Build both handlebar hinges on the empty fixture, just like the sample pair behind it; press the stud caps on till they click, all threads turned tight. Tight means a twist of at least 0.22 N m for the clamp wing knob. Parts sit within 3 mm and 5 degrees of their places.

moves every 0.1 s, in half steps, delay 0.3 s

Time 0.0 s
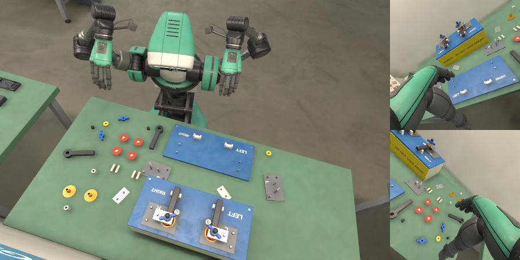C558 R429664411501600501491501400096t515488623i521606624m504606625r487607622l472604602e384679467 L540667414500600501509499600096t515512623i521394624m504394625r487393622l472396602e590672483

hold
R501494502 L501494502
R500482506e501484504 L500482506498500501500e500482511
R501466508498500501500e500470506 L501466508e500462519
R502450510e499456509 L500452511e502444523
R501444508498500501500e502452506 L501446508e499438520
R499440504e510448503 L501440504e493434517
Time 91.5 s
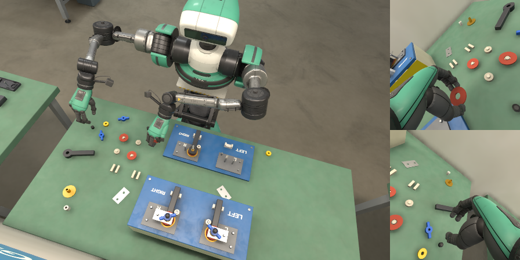C558 R400707391500600500464500407032t515523625i524571626m506570625r490540566l479539560e400679496 L476724377499600500537501593037t516482624i524430626m506430625r490458556l478459551e567655381

L600474483503434497500e540486505
L600476483503434497500e544486505
L595486485501438497500e540492505
L581504488501446497500e532502501
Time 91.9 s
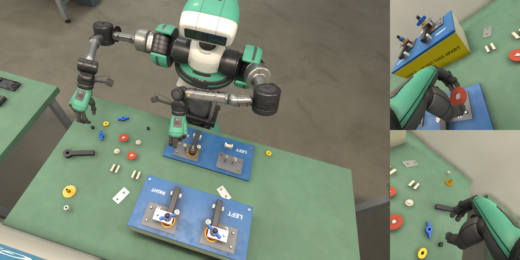C558 R400707391500600500464500407032t515523625i524571626m506570625r490540566l479539560e400680496 L497718373500600500491500600037t516482624i524430626m506430625r490458556l478459551e577651381

L554518491501460497500
L526522495
L508516497501494497500
L500508500
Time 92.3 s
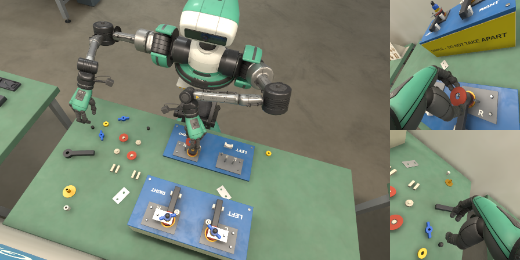C558 R400707391499600500464500407032t515523625i524571626m506570625r490540566l479539560e400679496 L513718370500600500454500589037t516482624i524430626m506430625r490458556l478459551e584650382

hold
hold
hold
hold
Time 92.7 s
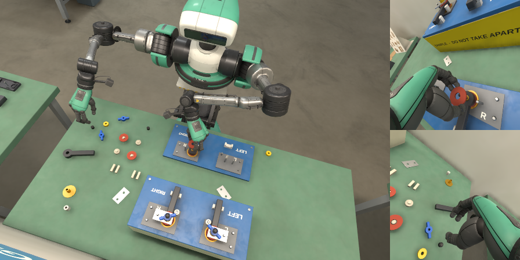C558 R400707391499600500464500407032t515523625i524571626m506570625r490540566l479539560e400679496 L514720370501600501452500588037t516482624i524430626m506430625r490458556l478459551e583651381

L503502497496500501500
L504506494492500503500
L504512494495500504500
L504522499499500504500
L504532499500500506500
L504540501501500508500
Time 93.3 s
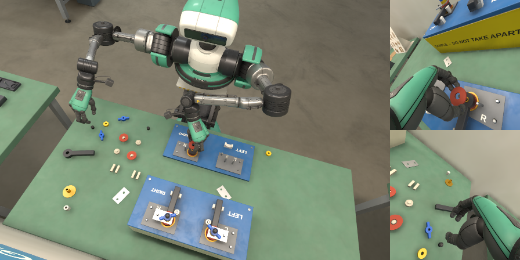C558 R400707391499600500464500407032t515523625i524571626m506570625r490540566l479539560e400679496 L514722369499600498452502588037t516482624i524430626m506430625r490458556l478459551e584652381

L504536501501500508500
L504526501502500506500
L502514499
hold
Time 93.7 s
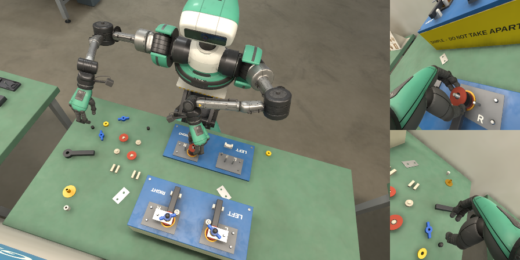C558 R400707391499600500464500407032t515523625i524571626m506570625r490540566l479539560e400679496 L515729369494600499452499588037t516482624i524430626m506430625r490458556l478459551e586656380

hold
hold
hold
L498502501
L496504501499500503500
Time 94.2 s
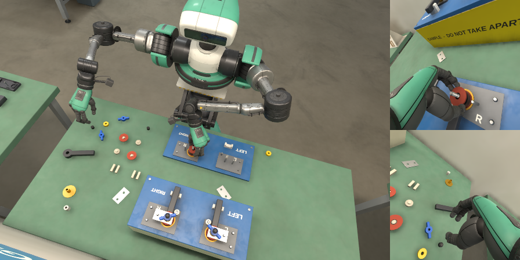C558 R400707391499600500464500407032t515523625i524571626m506570625r490540566l479539560e400679496 L515731369493600499452497588037t516482624i524430626m506430625r490458556l478459551e587657380

L498506501
L501504502
L501502502e496494501
L498502501499500498500
hold
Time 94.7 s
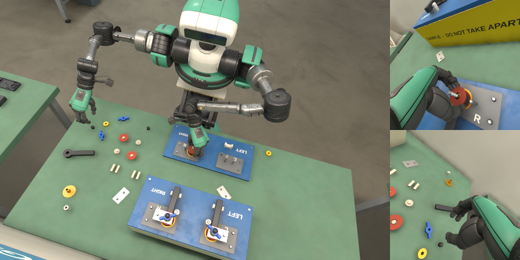C558 R400707391499600500464500407032t515523625i524571626m506570625r490540566l479539560e400679496 L515732369492600499452497588037t516482624i524430626m506430625r490458556l478459551e587658380

L498500501499500498500
L499500503499500496500
L498500501498500494500
L498502501498500490500
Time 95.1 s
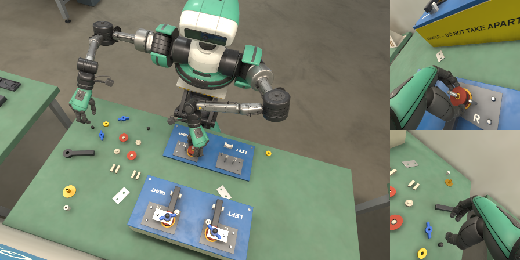C558 R400707391499600500464500407032t515523625i524571626m506570625r490540566l479539560e400679496 L514732369493600498452498588037t516482624i524430626m506430625r490458556l478459551e585657380

L498502501499500492500
L500500500499500496500
hold
hold
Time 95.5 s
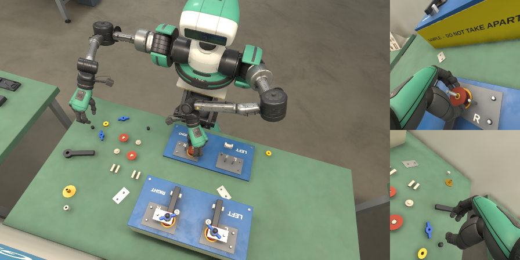C558 R400707391499600500464500407032t515523625i524571626m506570625r490540566l479539560e400679496 L514732369499600497452502588037t516482624i524430626m506430625r490458556l478459551e582657379

hold
hold
L502502499
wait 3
Lt500494499i500504499m500503499
Lt499500500i500500501m500501500
Lt500501500i500499500m500499500
Lt500501500i500498500m500498500
Lt500502500i500498499m500497500
Lt500502500i500497500m500497500
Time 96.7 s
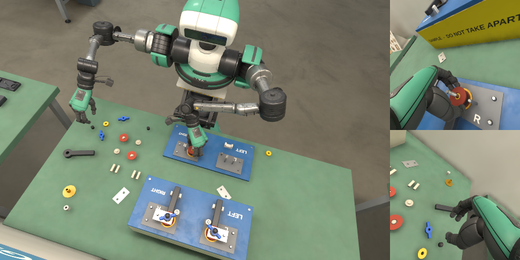C558 R400707391499600500464500407032t515523625i524571626m506570625r490540566l479539560e400679496 L515733369499600497452502588040t516484624i524428626m506429625r490458556l478459551e582657379

Lt500507500i500490500m500491500r500500503l500500502
Lt500504500r500501504l500501503
Lt500501500i500495499r500503504l501502506
Lr500501505
Lr500501504l500500503
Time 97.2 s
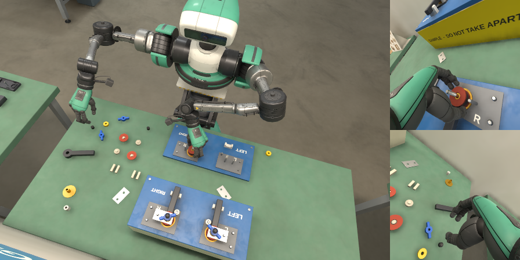C558 R400707391499600500464500407032t515523625i524571626m506570625r490540566l479539560e400679496 L515733369499600497452502588054t515489624i524420626m506420625r490458559l478459553e582657379

Lr500499503l500500502
Lr500500502
L500498500r500500502
L500494500l500500501
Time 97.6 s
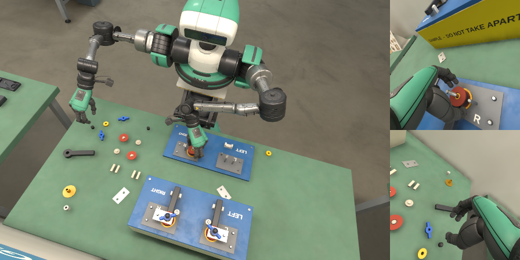C558 R400707391499600500464500407032t515523625i524571626m506570625r490540566l479539560e400679496 L515733369499600497452502588054t515488624i524419625m506419625r490460564l478460558e582657379

L500490500
L501474502
L501448502
L500422500502500499500
L500408500506500498500e512460517
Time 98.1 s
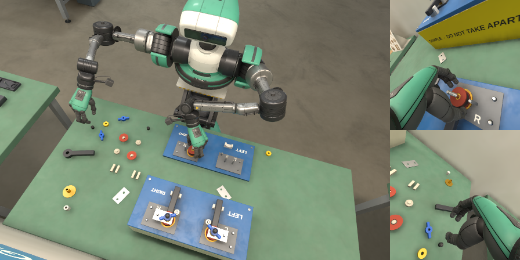C558 R400707391499600500464500407032t515523625i524571626m506570625r490540566l479539560e400679496 L515731369499600497452502588054t515488624i524419625m506419625r490460566l478460559e583656380

L500424500506500498500e510464516
L500460500
hold
hold
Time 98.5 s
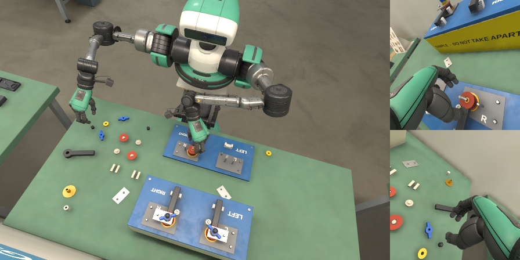C558 R400707391499600500464500407032t515523625i524571626m506570625r490540566l479539560e400679496 L514715369500600499452501588054t515488624i524419625m506419625r490460566l478460559e586649383

hold
B500499503
B498495512
B496489526
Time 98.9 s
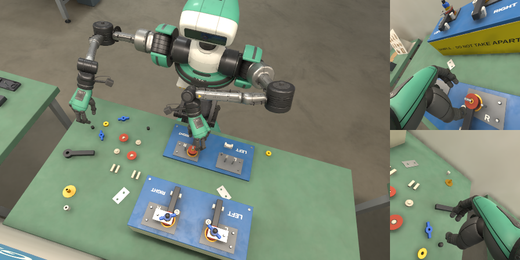C558 R400707391499600500464500407032t515523625i524571626m506570625r490540566l479539560e400679496 L514713369500600500452500588054t515488624i524419625m506419625r490460566l478460559e586648383

B494483540
B492477551
B491473561
B491470570
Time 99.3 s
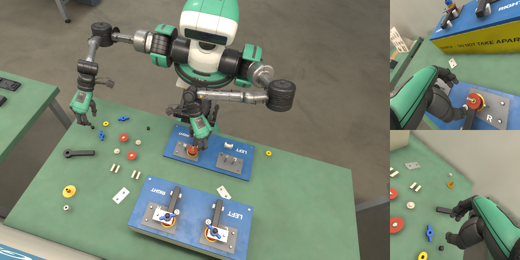C558 R402707386499600500469500405032t515523625i524571626m506570625r490540566l479539560e396679490 L518713370500600500448500585054t515488624i524419625m506419625r490460566l478460559e589648389

B490467575
B489466578
B490466578
B490467575
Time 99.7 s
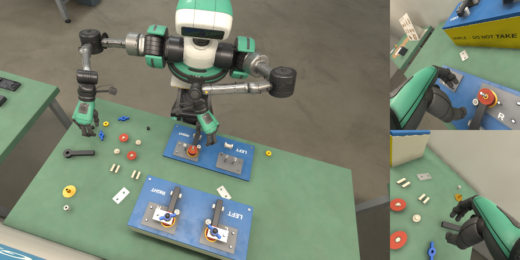C558 R411707371499600500487500401032t515523625i524571626m506570625r490540566l479539560e385679471 L527712376500600500433500574054t515488624i524419625m506419625r490460566l478460559e594648409

B490470569
B491474560
B493478550
B495483538
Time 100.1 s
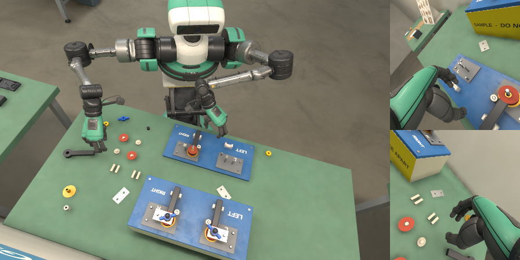C558 R425707355500600500509500400032t515523625i524571626m506570625r490540566l479539560e378679447 L537713386500600500418500558054t515488624i524419625m506419625r490460566l478460559e595648433

B497489525
hold
hold
hold
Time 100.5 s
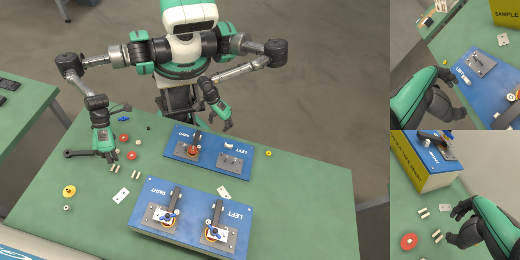C558 R434707347500600500522500402032t515523625i524571626m506570625r490540566l479539560e376679434 L542712393500600500411500546054t515488624i524419625m506419625r490460566l478460559e594648444

hold
hold
hold
hold
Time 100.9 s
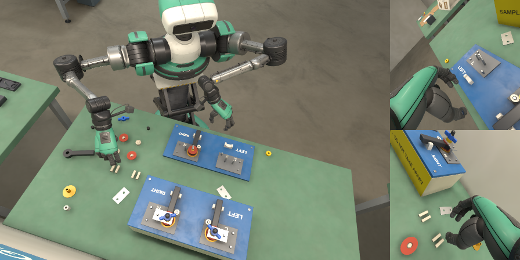C558 R436707347500600500523500403032t515523625i524571626m506570625r490540566l479539560e376679433 L543713393500600500411500545054t515488624i524419625m506419625r490460566l478460559e593648445

hold
Ri499500500
Rt500497501i499505501m500497498
Rt500486502i497517502m499483486
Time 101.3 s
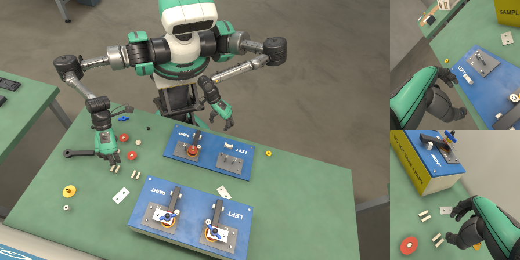C558 R435707346500600500523500403032t515523625i524571626m506570625r490540566l479539560e376679433 L543713393500600500411500545054t515488624i524419625m506419625r490460566l478460559e593648445

Rt500474500i495526500m499477470
Rt500471497i493525497m500480457
Rt500479497i494517496m501490469
hold
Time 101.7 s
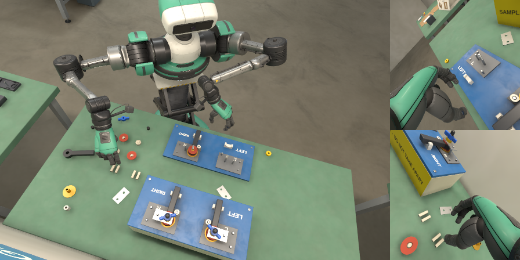C558 R435707347500600500523500403046t515509626i521588628m505552609r490540566l479539560e376679433 L543713393500600500411500545054t515488624i524419625m506419625r490460566l478460559e593648445

Rm501500494
Rm500501496
Ri500501500
hold
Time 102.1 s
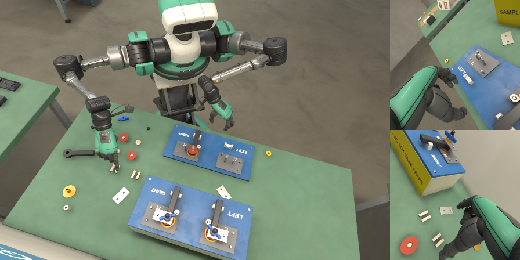C558 R435707347500600500523500403070t515488623i515605624m506543577r490540566l479539560e376679433 L543713393500600500411500545054t515488624i524419625m506419625r490460566l478460559e593648445

hold
R497492503500528500500t500509501i500495501 L525504493500504500500t500502500i500498500m500498500
R494488506500556500500t500515501i500490501 L556510484500508500500
R495496510500570500500t500514499i500488501 L589518476500512500500
R495510510500572500500t500511493i500490498 L611522471498514501500e562524561
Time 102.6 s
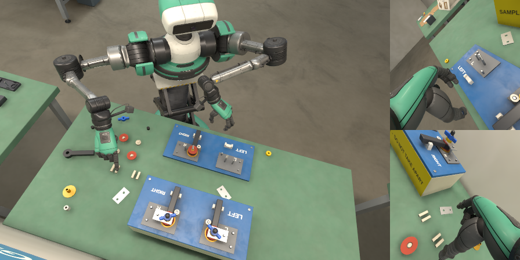C558 R435707347500600500516500401068t515491624i515603625m506544574r490540566l479539560e376679433 L544713392500600500411500546055t515488624i524418625m506418625r490460566l478460559e595649446

R493518511500572500500t501512486i500490490 L624526466498516501500e560528566
R491520510500570500500t501510485i501488482 L628524465497516499500e553530566
R492518507500570500500t500504491i501490485 L629524464499518498500e546528564
R492522507501572502500t500504495i500497492 L630526466499518498500e537530557
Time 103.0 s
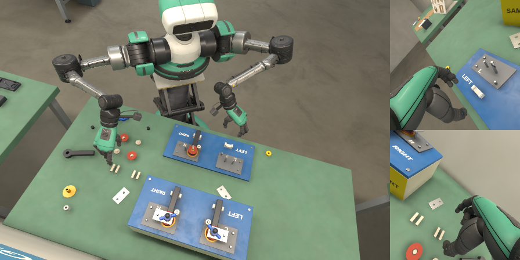C558 R434708349500600500466500406040t515510617i515587622m506544574r490540566l479539560e378675428 L565717386500600500416500555057t515489624i524417625m506417625r490460566l478460559e607654457

R494522506501572502500t499501500i499500501 L630528466497518499500e531530551
R495524504500570500500t500506498i500496499m500500498r500500499l500501498 L624536466498516501500e524532538
R496520499500570500500t500499501i500499499m500500499r500500501l501500500 L606540470497514499500e517526524
R495522498502570499500t501504499i501494497m500500499r500500499l500500499e545472454 L583546477497512499500
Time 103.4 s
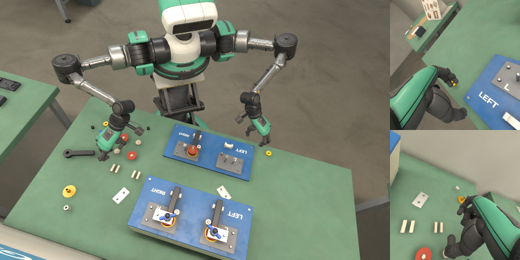C558 R432713350500600500424500435030t516516607i516578608m506544574r490540566l479539560e384668420 L592723378500600501424499565057t515489624i524417625m506417625r490460566l478460559e615660468

R497522492502570499500t500499499i500501500m500500501r500500501l500500501e548472455 L547540487497508499500
R498518490500570500500 L515526495
R498520490500570500500 L500516500
R500518487500570500500t500499500
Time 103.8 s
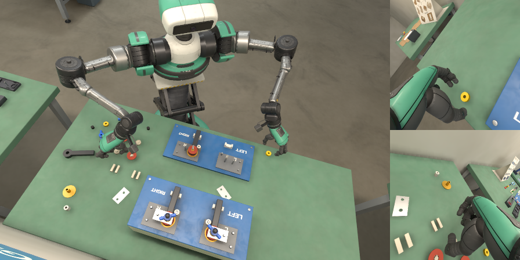C558 R431717350500600500402500480025t516519607i517574606m506544573r490540565l479539559e392662411 L609732373500600500430499571057t515489624i524417625m506417625r490460566l478460559e617664472

R501518485500570500500
R502516482500570500500e548496468
R502516482499570498500e547494470
R504512482499568498500e544500474
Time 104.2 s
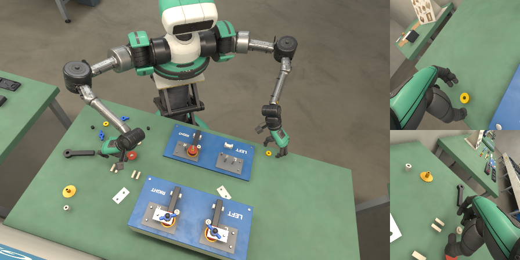C558 R431721347500600500405500530027t516517606i516576607m506544574r490540566l478539560e402662403 L609734373500600500430500572057t515489624i524417625m506417625r490460566l478460559e618665471

R502514482500568500500e542504476
R504514482500570500500e541508479
R504512482499570498500e537510480
R504512482499568498500e536514481
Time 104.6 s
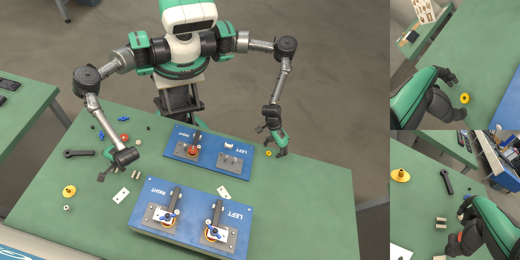C558 R432725343500600501432499573027t516517606i516576607m506544574r490540566l478539560e411662397 L609734373500600500430500572057t515489624i524417625m506417625r490460566l478460559e617665471

R504510482500568500500
R503510480500570500500
R505510479499570498500
R503510480497568499500
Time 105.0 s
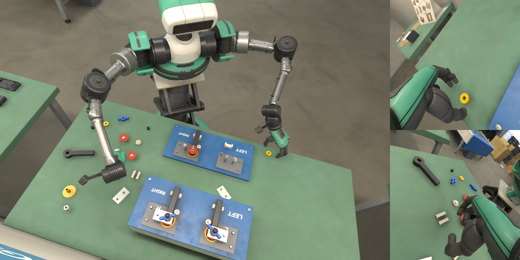C558 R433727339500600501476499597027t516517606i516576607m506544574r490540566l478539560e419665392 L609734373500600500430500572057t515489624i524417625m506417625r490460566l478460559e618665471

R506510481498568501500
R504510482500570500500
R503510480499570498500
R503510480497570499500
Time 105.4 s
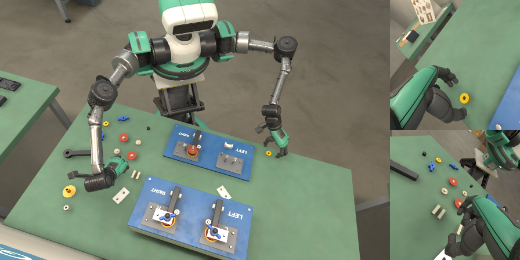C558 R434729335500600500526500596027t516517606i516576607m506544574r490540566l478539560e423671390 L609734373500600500430500572057t515489624i524417625m506417625r490460566l478460559e618665471

R503510480498570501500
R505508479500568500500
R506508481499568498500e449488523
R506510481497570499500
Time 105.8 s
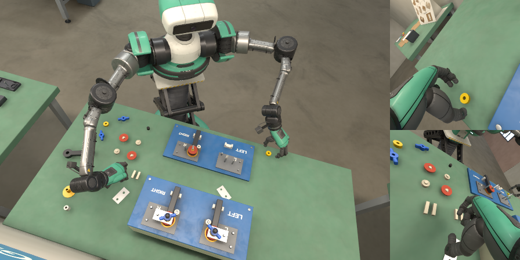C558 R435732331500600500570500571027t516517606i516576607m506544574r490540566l478539560e419674391 L609734373500600500430500572057t515489624i524417625m506417625r490460566l478460559e618665471

R504510482497570499500
R506510481497570499500
R505508479497570499500
R506510481497570499500
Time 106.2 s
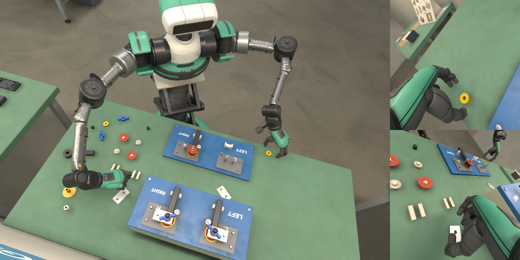C558 R436734326500600501596500528027t516517606i516576607m506544574r490540566l478539560e409672396 L609734373500600500430500572057t515489624i524417625m506417625r490460566l478460559e618665471

R506510481497570499500
R506508481498570501500
R506508481498568501500e465500532
R507510483497564499500e470510523
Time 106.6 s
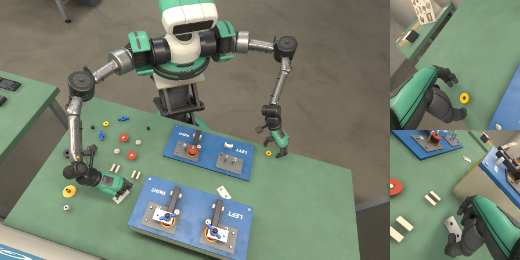C558 R437736322500600501597500477027t516517606i516576607m506544574r490540566l478539560e398670404 L609734373500600500430500572057t515489624i524417625m506417625r490460566l478460559e618665471

R505514490497542499500
R503514497
R502508499
hold
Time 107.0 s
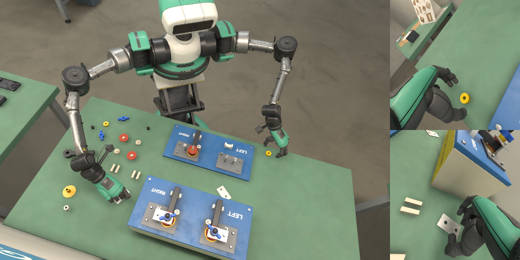C558 R438739318500600501579500439027t516517606i516576607m506544574r490540566l478539560e393671408 L609734373500600500430500572057t515489624i524417625m506417625r490460566l478460559e618666471

hold
hold
R502514499
R503526497
R502532495500502500500
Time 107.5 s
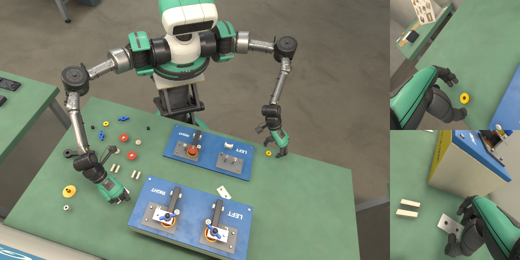C558 R438740318500600500578500438027t516517606i516576607m506544574r490540566l478539560e393671408 L609734373500600500430500572057t515489624i524417625m506417625r490460566l478460559e618665471

R501526496
R501514497
hold
hold
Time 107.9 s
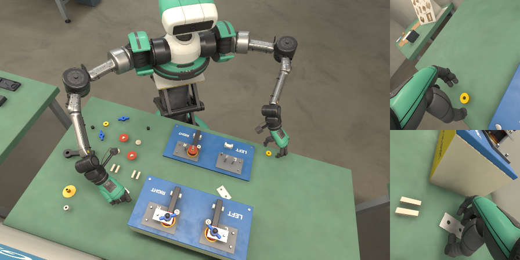C558 R438745317500600500578500437027t516517606i516576607m506544574r490540566l478539560e394673407 L609734373500600500430500572057t515489624i524417625m506417625r490460566l478460559e618665471

hold
R501500502
R498502501
R498502501
R500502500
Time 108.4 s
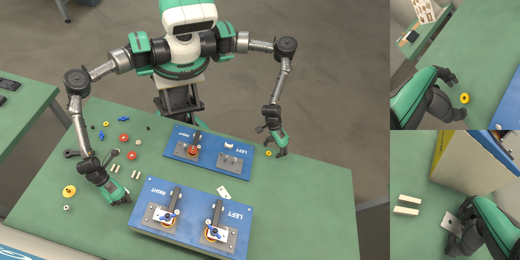C558 R439746317500600500578500437027t516517606i516576607m506544574r490540566l478539560e394673407 L609734373500600500430500572057t515489624i524417625m506417625r490460566l478460559e618665471

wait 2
R500500500t501506500i501495500
Rt501511500i501489501
Rt501511500i501488501
Rt500503500i500495500
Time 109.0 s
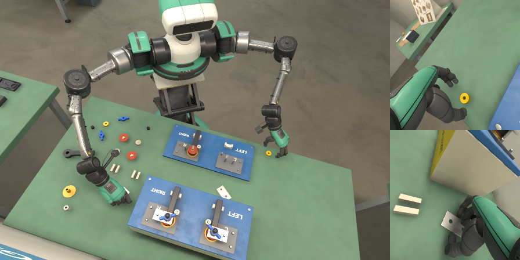C558 R438746317500600500578500437027t516517606i516576607m506544574r490540566l478539560e395673406 L609734373500600500430500572057t515489624i524417625m506417625r490460566l478460559e618665471

Rt500499499i501497498m500500499r500500499l500500499
Rt500500498m500500498r500500498l501500498
Rm500500497r500500497l501500497
Rt500504499i500495499m500500497
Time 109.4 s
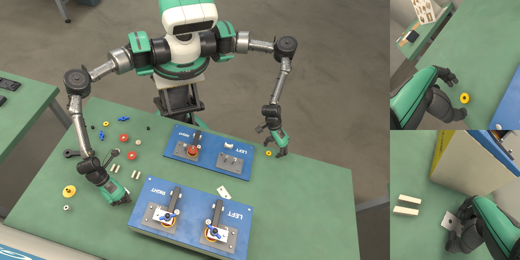C558 R439746317500600500578499437018t516523608i517569609m506544574r490540566l478539560e395673406 L609734373500600500430500572057t515489624i524417625m506417625r490460566l478460559e618665471

Rr500501498
Rm500500498r500501498l500501499
Rt501504498i501493498r500501498l500501498
Rt501505498m500500498r500501498
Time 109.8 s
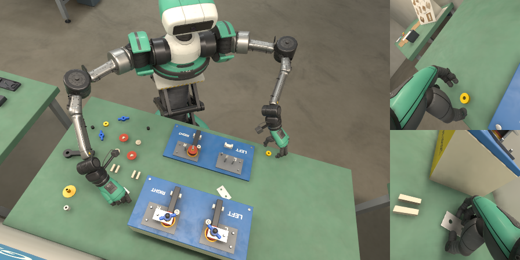C558 R438746317500600500578500437019t516522607i517569608m506544571r490540563l479539557e395673406 L609734373500600500430500572057t515489624i524417625m506417625r490460566l478460559e618665471

hold
Rt501506498i502491497m500500498r500501498l500500499
hold
Rt500508497i501490496m500501498r500501498l500500498
hold
Rt500509497i501489496m500501498r499500498l500501498
hold
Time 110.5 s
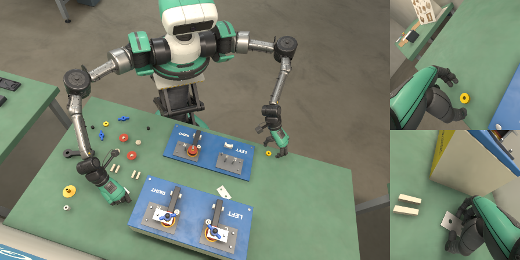C558 R438746317500600500578500437019t517523607i517569608m506544566r490542559l478540553e395673406 L609734373500600500430500572057t515489624i524417625m506417625r490460566l478460559e618665471

R500496500t501510496i502488495m500500498r500501498l500501499
R500488500
R502476506500486500500
R507468512500466500500
R511470519500450500500
R516476526500444500500
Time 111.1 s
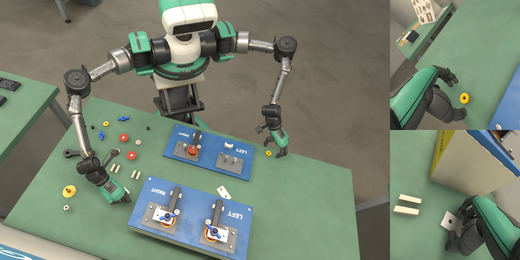C558 R438745317500600500578500438019t517523607i517569608m506545564r490543557l478542552e394673407 L609734373500600500430500572057t515489624i524417625m506417625r490460566l478460559e618665471

R517480530502444499500
R517482530502444499500
R518484532501444502500
R519486534501444502500
